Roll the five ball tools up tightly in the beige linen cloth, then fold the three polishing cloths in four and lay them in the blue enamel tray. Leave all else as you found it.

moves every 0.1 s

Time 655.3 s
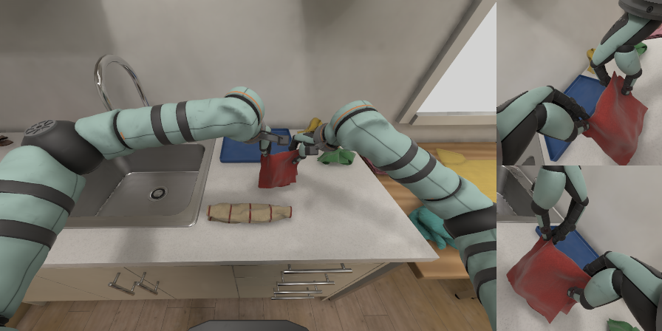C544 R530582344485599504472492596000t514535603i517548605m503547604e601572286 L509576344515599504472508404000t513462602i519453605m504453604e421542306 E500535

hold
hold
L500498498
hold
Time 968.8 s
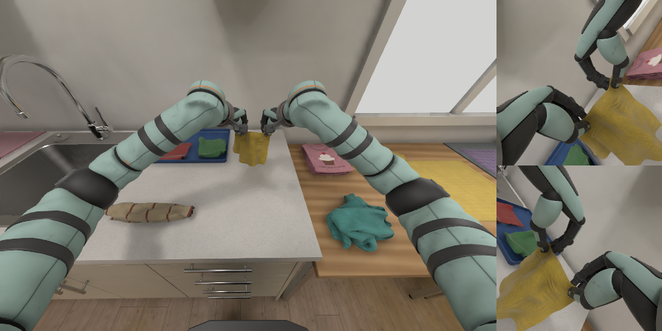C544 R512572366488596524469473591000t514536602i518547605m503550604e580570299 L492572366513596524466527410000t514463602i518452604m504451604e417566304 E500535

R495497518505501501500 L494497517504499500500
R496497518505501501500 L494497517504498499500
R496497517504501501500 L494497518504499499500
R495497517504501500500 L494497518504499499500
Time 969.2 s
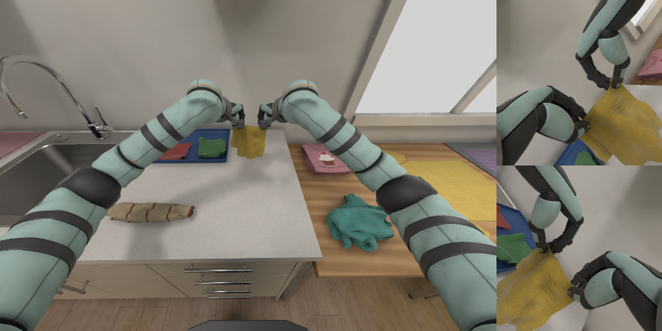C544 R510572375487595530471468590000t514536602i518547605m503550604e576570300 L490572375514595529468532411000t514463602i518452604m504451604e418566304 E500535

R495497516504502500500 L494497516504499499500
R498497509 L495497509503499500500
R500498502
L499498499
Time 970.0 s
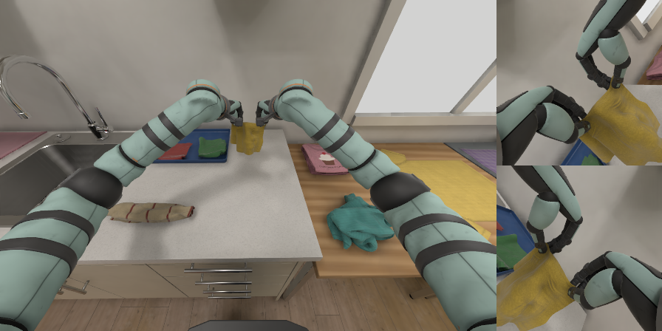C544 R508571380487593533472465589000t514536602i518547605m503550604e572569301 L488571380513593533469536412000t514463602i518452604m504451604e418566304 E500535

B500523500
B500534499
B501544499
B501552500
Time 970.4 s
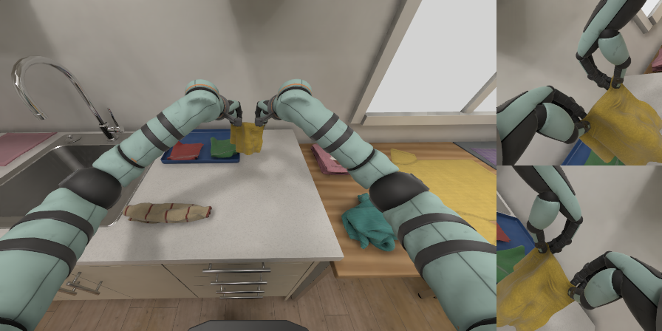C544 R507571380487593533472465589000t514536602i518547605m503550604e574569302 L487571380514593533469536412000t514463602i518452604m504451604e420566304 E500535

B500558500
B500562499
B501564499
B501564500
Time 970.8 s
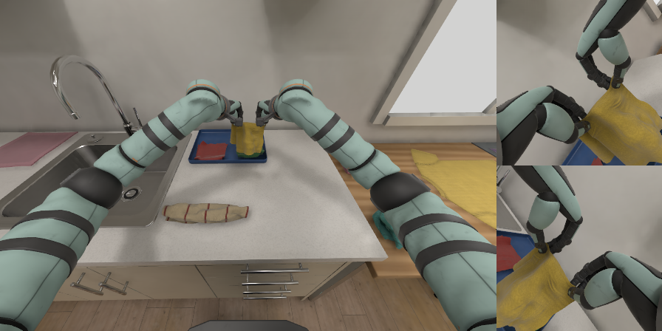C544 R508571380488593533472465589000t514536602i518547605m503550604e573569301 L488571380514593533469536412000t514463602i518452604m504451604e419566304 E500535

B500561500
B500556499
B500550499
B500543500
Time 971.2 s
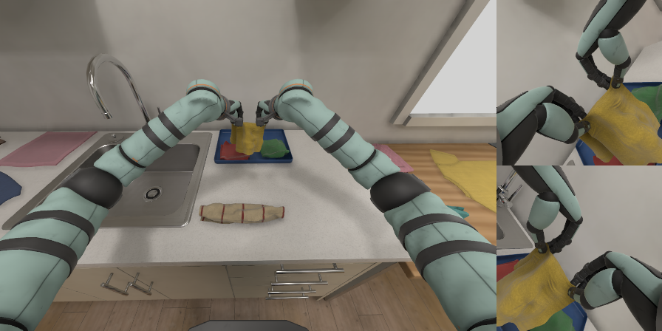C544 R509571379488594533472465589000t514536602i518547605m503550604e577569301 L489571380514593533469536412000t514463602i518452604m504451604e423566304 E500535

B501533500
B501522500
B500510500
hold
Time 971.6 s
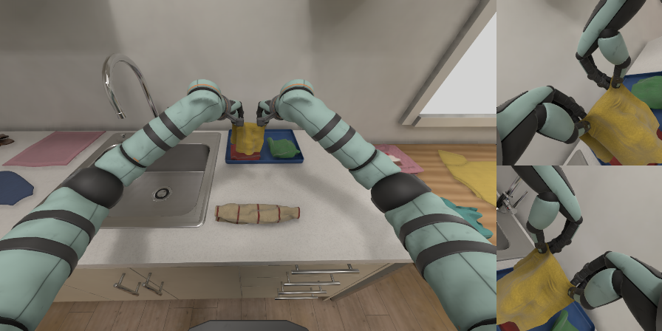C544 R509571379488594533472465589000t514536602i518547605m503550604e575569301 L489572380514593533469536412000t514463602i518452604m504451604e421566304 E500535

hold
hold
hold
hold
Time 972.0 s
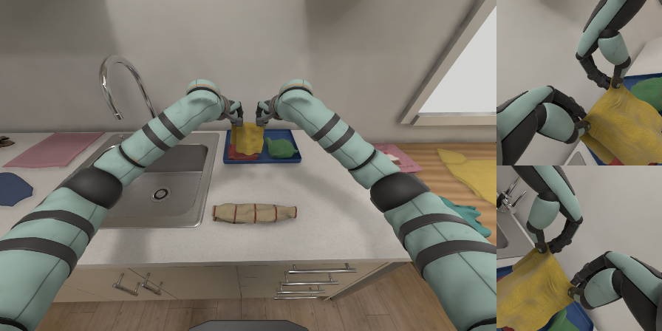C544 R508571380487593533472465589000t514536602i518547605m503550604e572569301 L488571380514593533469536412000t514463602i518452604m504451604e418566304 E500535

hold
hold
hold
hold
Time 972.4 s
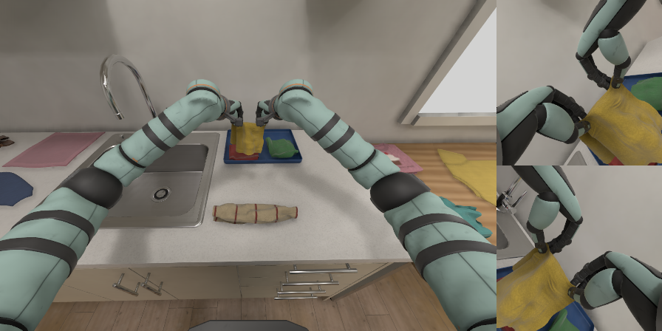C544 R508571380488594533472465589000t514536602i518547605m503550604e573569301 L488571380514593533469536412000t514463602i518452604m504451604e419566304 E500535

R500498498 L500498498
hold
hold
hold
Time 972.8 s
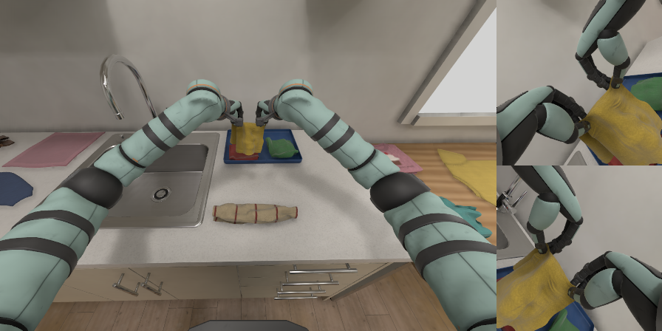C544 R508571379488594533472465589000t514536602i518547604m503550604e573569301 L488571380514593533469536412000t514464602i518452604m504451604e419566304 E500535

hold
hold
hold
hold
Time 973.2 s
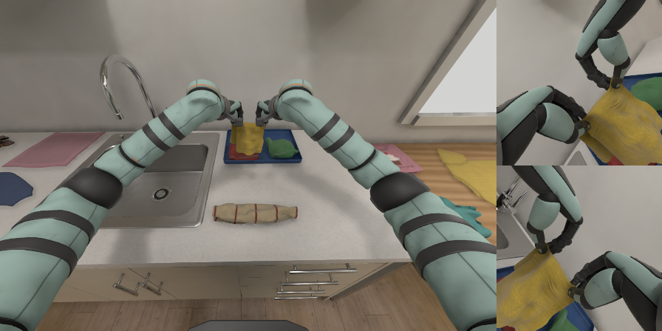C544 R508571379488594533472465589000t514536602i518547604m503550604e573569301 L488571380514593533469536412000t514464602i518452604m504451604e419566304 E500535

hold
hold
hold
hold
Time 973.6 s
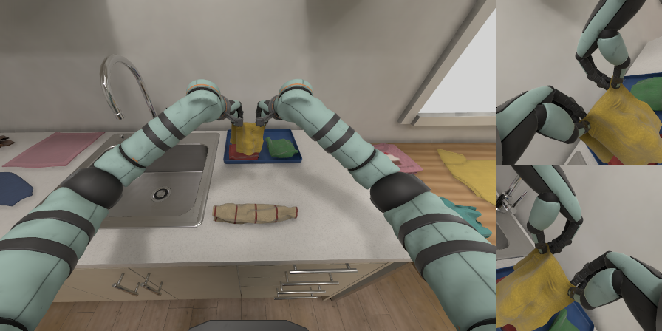C544 R508571379488594533472465589000t514536602i518547605m503550604e573569301 L488571380514593533469536412000t514464602i518452604m504451604e419566304 E500535

hold
hold
hold
hold
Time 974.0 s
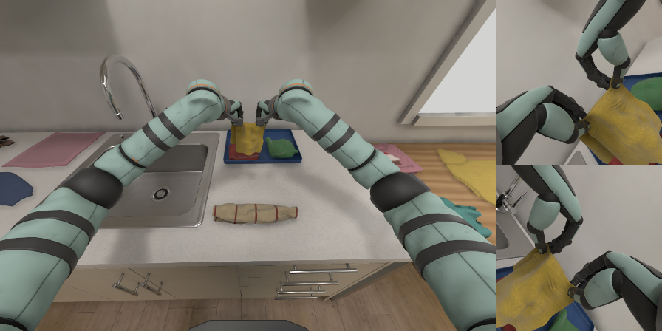C544 R508571379488594533472465589000t514536602i518547604m503550604e573569301 L488571380514593533469536412000t514464602i518452604m504451604e419566304 E500535

hold
hold
hold
hold
R500497499e499502502 L500497499e501502502
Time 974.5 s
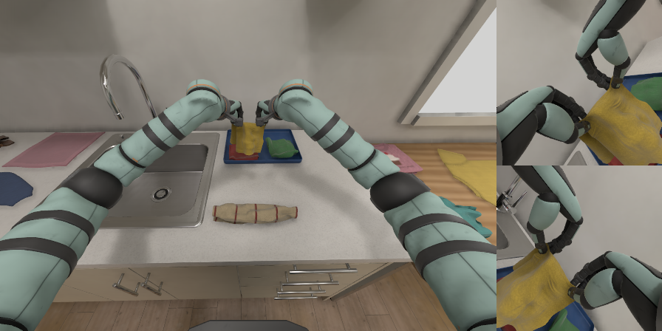C544 R508571379488594533472465589000t514536602i518547604m503550604e573569301 L488571380514593533469536412000t514464602i518452604m504451604e419566304 E500535

Re499504504 Le501504504
Re499506505 Le501506505
R501497499e499506506 Le501506506
Re499508507 L499497498e501508507
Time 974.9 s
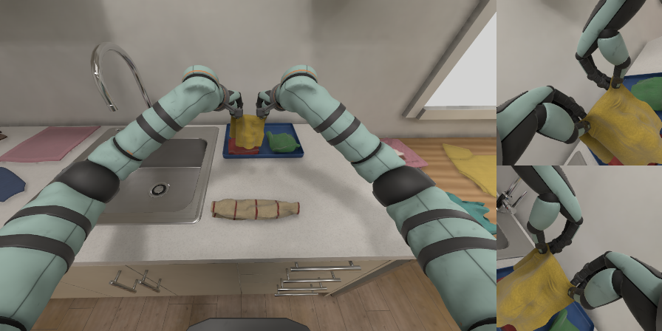C545 R508566377488594533472465589000t514536602i518547604m503550604e573567301 L488566377514593533469536412000t514464602i518452604m504451604e419564303 E500535

R500496498e498509509 Le501510508
Re498510510 L500496498e501510509
Re498511511 Le502510510
Re498511511 Le502511511
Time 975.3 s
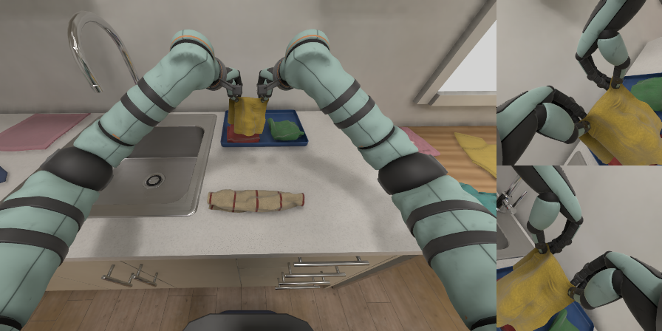C548 R508554371488594533472465589000t514536602i518547604m503550604e572560299 L488555371514593533469536412000t514464602i518452604m504451604e419557301 E500535

Re498511511 Le502512511
Re497511511 Le502512511
Re497511511 Le503511511
Re497511511 L499497498e503511510
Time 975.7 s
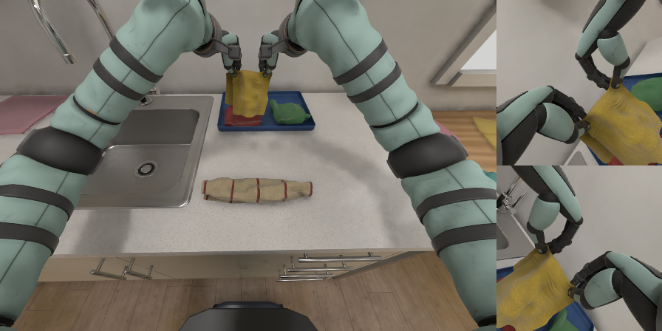C551 R508542363488594533472465589000t514536602i518547604m503550604e572552297 L488542364514593533469536412000t514464602i518452604m504451604e420549299 E500535

R500498498e497510510 L499498498e503511510
Re497509509 Le503509509
R501498499e497508508 Le503508507
R501499499e497507506 L500499499e503507506
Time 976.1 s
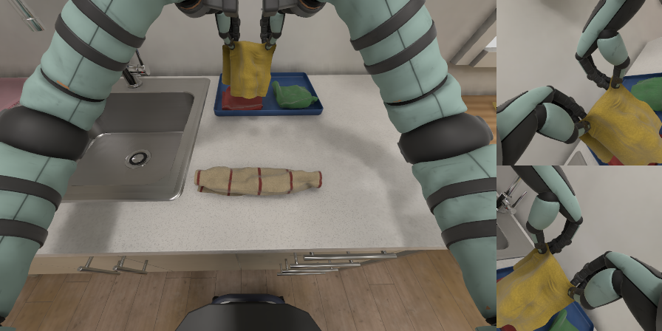C554 R508532358488594533472465589000t514536602i518547604m503550604e571546295 L488532358514593533469536412000t514463602i518452604m504451604e421543297 E500535

Re498506505 Le502506504
hold
hold
hold
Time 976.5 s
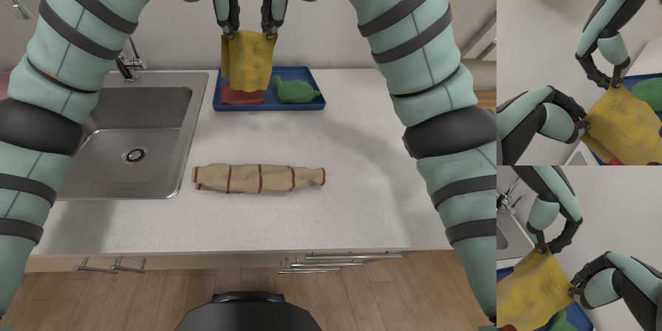C555 R508530356488593533472465589000t514536602i518547604m503550604e570544295 L488530357514593533469536412000t514464602i518452604m504451604e421541296 E500535

hold
hold
hold
hold
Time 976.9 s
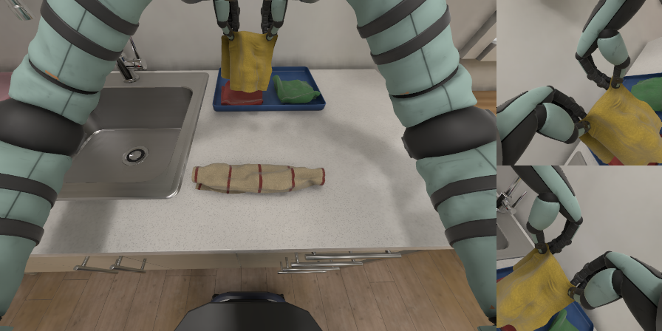C555 R508530356488593533472465589000t514536602i518547604m503550604e570545295 L488530357514593533469536412000t514464602i518452604m504451604e421542297 E500535

hold
R500502511503500500500 L499501510503500500500
R500503523506500500500 L498503523506500500500
R500505528507499500500 L498505528506500500500
